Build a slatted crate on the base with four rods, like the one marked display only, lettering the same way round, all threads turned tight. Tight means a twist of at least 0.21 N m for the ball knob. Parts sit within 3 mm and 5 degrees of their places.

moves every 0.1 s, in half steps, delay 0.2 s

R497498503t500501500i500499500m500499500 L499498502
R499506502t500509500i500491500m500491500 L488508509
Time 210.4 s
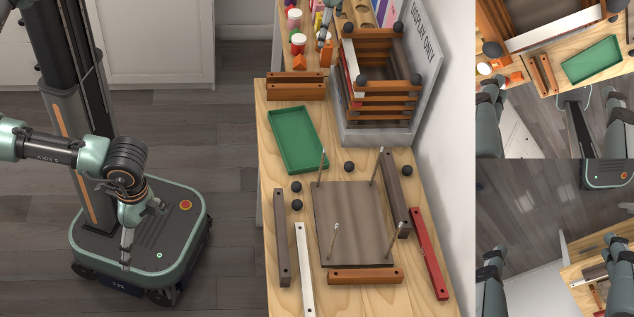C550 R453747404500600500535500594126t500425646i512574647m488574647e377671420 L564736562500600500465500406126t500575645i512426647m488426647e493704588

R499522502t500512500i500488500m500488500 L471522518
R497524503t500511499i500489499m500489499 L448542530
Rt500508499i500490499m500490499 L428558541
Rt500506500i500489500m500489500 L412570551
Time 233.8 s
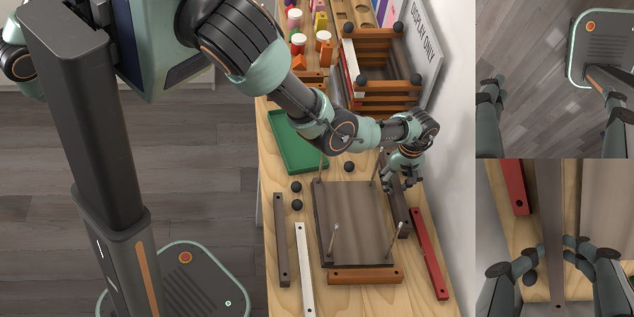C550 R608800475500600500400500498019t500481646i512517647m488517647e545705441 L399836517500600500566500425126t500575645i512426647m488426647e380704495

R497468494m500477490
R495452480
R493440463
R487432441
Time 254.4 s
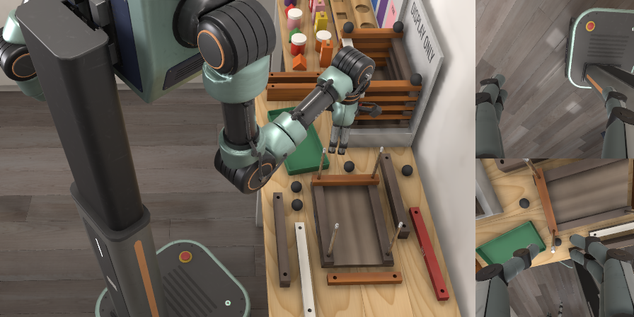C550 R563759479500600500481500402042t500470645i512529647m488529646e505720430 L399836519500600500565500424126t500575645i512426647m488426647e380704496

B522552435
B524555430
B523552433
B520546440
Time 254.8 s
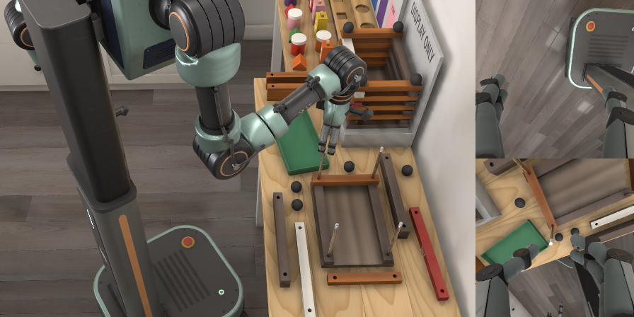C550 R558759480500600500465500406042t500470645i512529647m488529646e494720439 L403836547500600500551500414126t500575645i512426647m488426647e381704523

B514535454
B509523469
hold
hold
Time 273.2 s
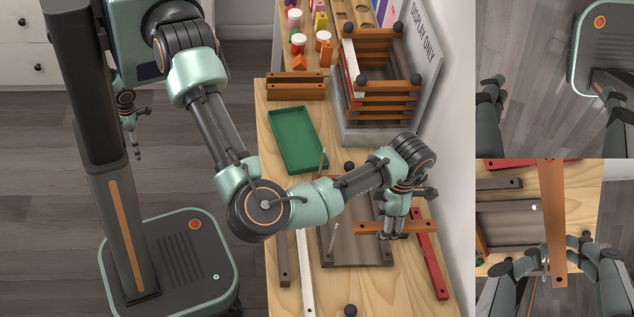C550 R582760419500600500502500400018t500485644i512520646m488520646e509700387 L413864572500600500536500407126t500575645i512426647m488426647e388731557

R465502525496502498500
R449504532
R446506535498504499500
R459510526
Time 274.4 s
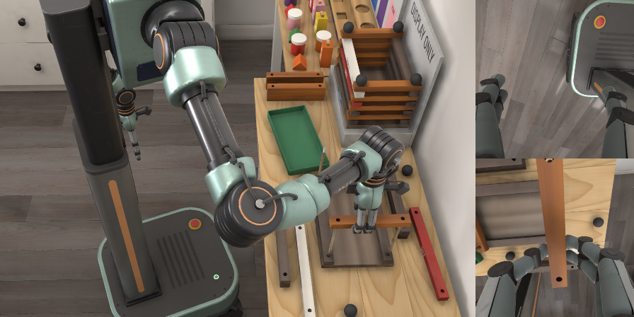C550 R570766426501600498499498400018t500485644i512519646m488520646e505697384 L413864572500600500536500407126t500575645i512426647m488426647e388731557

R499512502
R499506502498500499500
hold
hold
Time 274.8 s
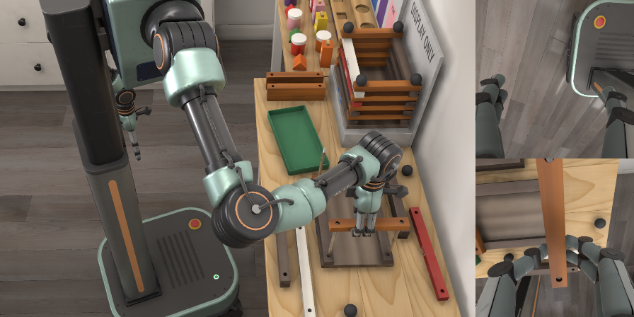C550 R571769426501600498499498400018t500485645i512519646m488520646e504702386 L413864572500600500536500407126t500575645i512426647m488426647e388731557

hold
R499514502
R499532502
R500556500
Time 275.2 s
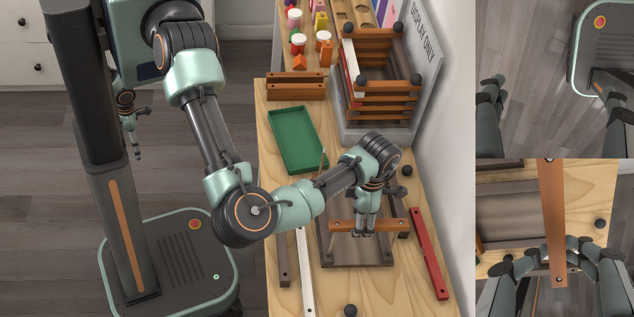C550 R570769426501600497499497400018t500485645i512519646m488520646e504702386 L413864572500600500536500407126t500575645i512426647m488426647e388731557

R500574500
R499586502
R499586502
R499576502
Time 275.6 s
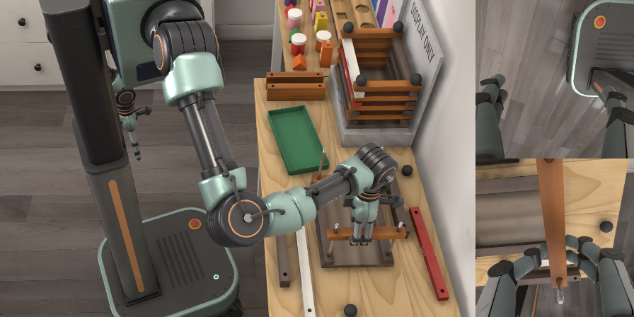C550 R571780426501600497499497400018t500485645i512519646m488520646e500714392 L413864572500600500536500407126t500575645i512426647m488426647e388731557

R499564502
R500542500
R497526501
R499512502
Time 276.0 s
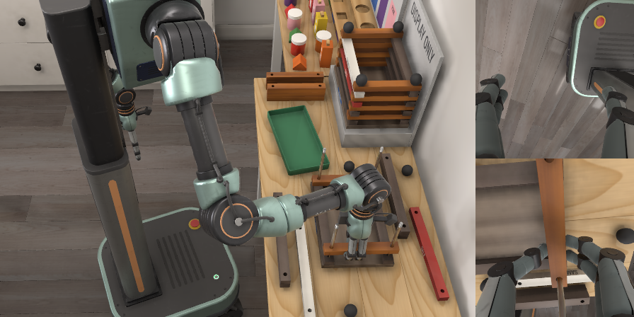C550 R571796426500600497499497400018t500485645i512519646m488520646e497725401 L413864572500600500536500407126t500575645i512426647m488426647e388731557

hold
hold
hold
R498498499502500501500t500514494i500488495m500488496
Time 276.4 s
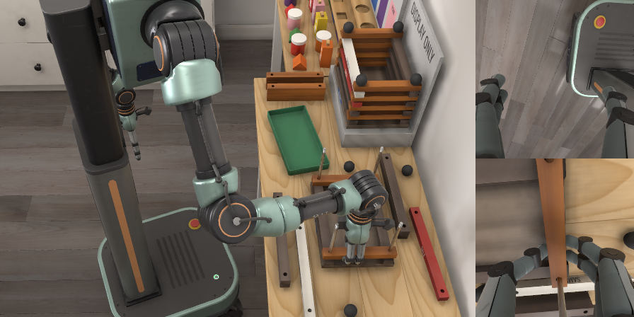C550 R571800426501600497499497400018t500485645i512519646m488520646e496727404 L413864572500600500536500407126t500575645i512426647m488426647e388731557

Rt500501500i500499500m500499500
Rt500499500i500501500m500501500
R499496502498500499500t500498500i500503500m500503500
Rt500497500i500503500m500504500
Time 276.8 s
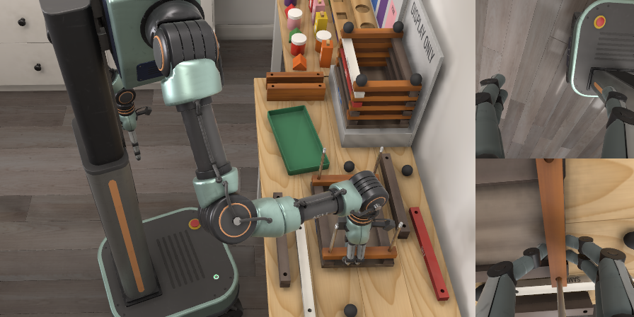C550 R570800426500600498499498400020t500483645i512520646m488521647e496727403 L413864572500600500536500407126t500575645i512426647m488426647e388731557

R499494502t500492500i500506500m500506500
R501478503500498500500t500492500m500504500
R503458506500496500500i500502500m500501500
R511448522500486500500t500497500
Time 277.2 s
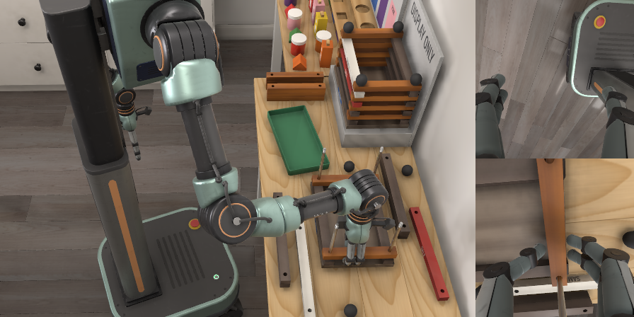C550 R570799427501600497500497400033t500476645i512526646m488527647e496727403 L413864572500600500536500407126t500575645i512426647m488426647e388731557

R522446541500472500500
R536446566500454500500
R547444583502442501500
R554442596502434501500
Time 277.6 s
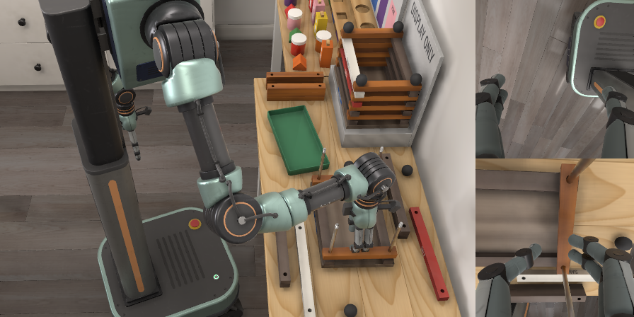C550 R574789432501600497514497401036t500473645i512526646m488526647e499726403 L413864572500600500536500407126t500575645i512426647m488426647e388731557

R558438602500428500500
R557438604499426502500
R558436605499426502500
R558436605500426500500
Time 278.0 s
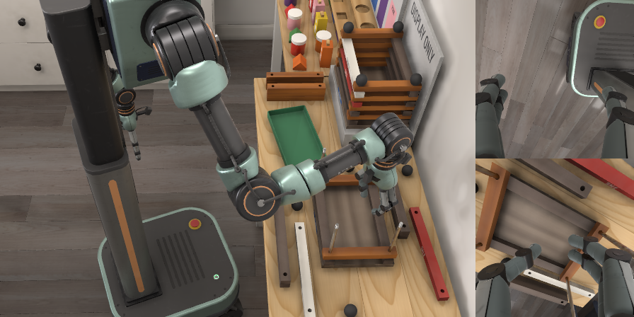C550 R587776454501600499563498422036t500473645i512526646m488526647e513734428 L413864572500600500536500407126t500575645i512426647m488426647e388731557

R556436601502426501500
R555438598502428501500
R554440596500430500500
R545450582500440500500
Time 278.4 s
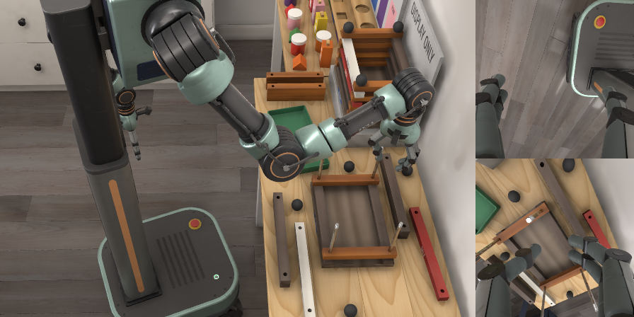C550 R597765473500600500591500458036t500473645i512526646m488526647e524732447 L413864572500600500536500407126t500575645i512426647m488426647e388731557

R533466562500454500500
R522496541500468500500
R513526523500480500500
R505544507
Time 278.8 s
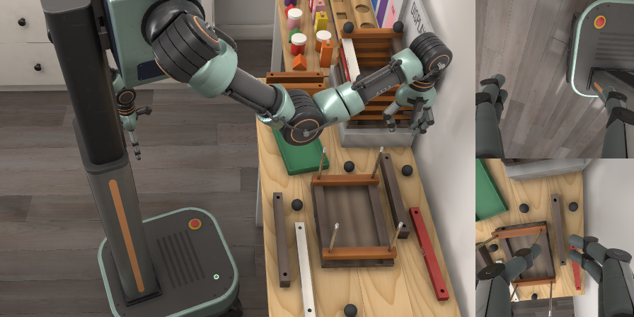C550 R606756489500600500600500497036t500473645i512526646m488526647e534723464 L413864572500600500536500407126t500575645i512426647m488426647e388731557

R502546501
R498534499 L500498500
R497520501
hold
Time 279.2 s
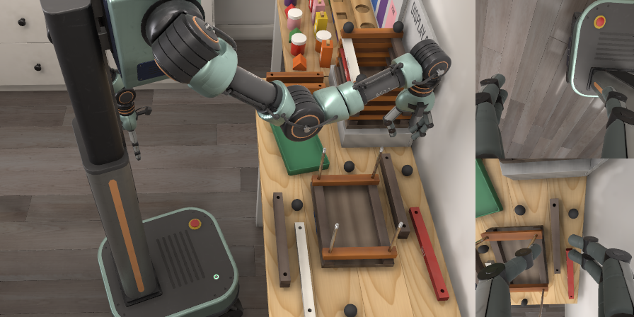C550 R608765491499600499600501502036t500473645i512526646m488526647e534722467 L413864572500600500536500407126t500575645i512426647m488426647e388731557

hold
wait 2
R497498496
hold
R497498496
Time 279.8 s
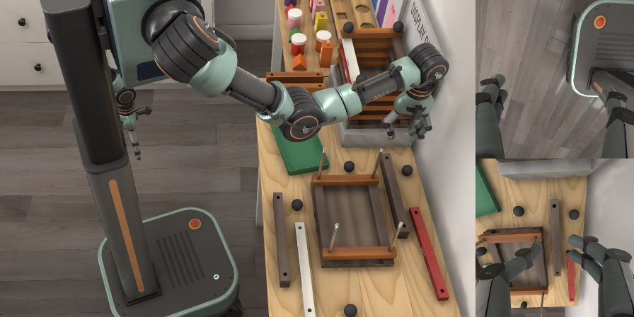C550 R608766491500600500600500502036t500473645i512526646m488526647e534723467 L413864572500600500536500407126t500575645i512426647m488426647e388731557

hold
hold
hold
R499504479
R501512455
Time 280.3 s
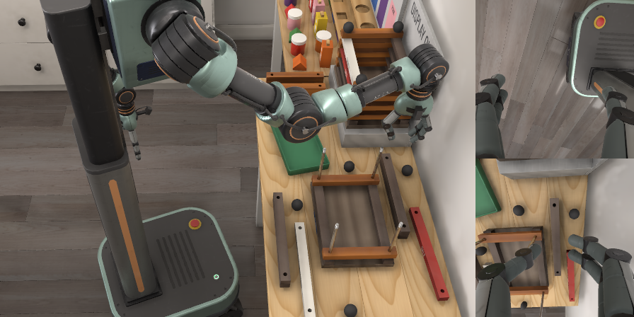C550 R608766491500600500600500502036t500473645i512526646m488526647e534723466 L413864572500600500536500407126t500575645i512426647m488426647e388731557

R500518435
R500522430501500498500
R500532444
R501540464
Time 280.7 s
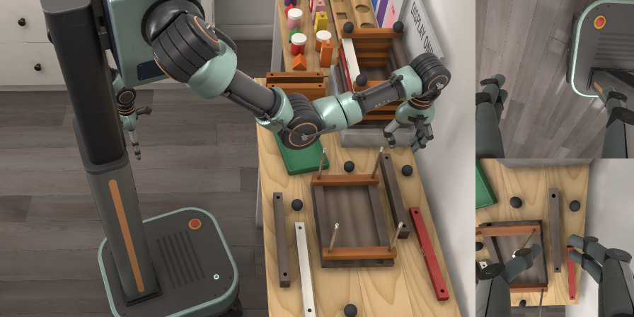C550 R608769481500600500600500502036t500473645i512526646m488526647e533725458 L413864572500600500536500407126t500575645i512426647m488426647e388731557

R499558484
R498572495
R497584501
R498584499
